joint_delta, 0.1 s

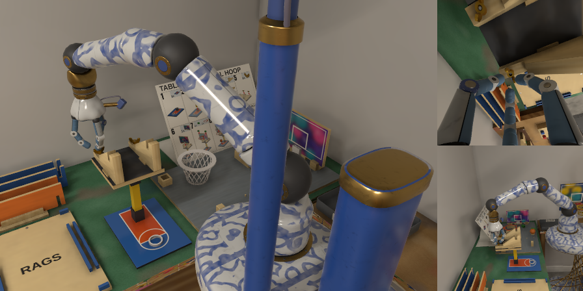R joints -33 43 -10 66 7 72 -106, 566 265 1045, -1 -1 -100, -64 77 -1, 22, tips 0 -19 147, 16 10 147, -17 9 147. Torso joints 585. Base. Camera -461 493 1657, 72 -45 -53, -52 -85 1

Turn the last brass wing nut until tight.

R502497504503497499485499i500500499m500500500 B500500500
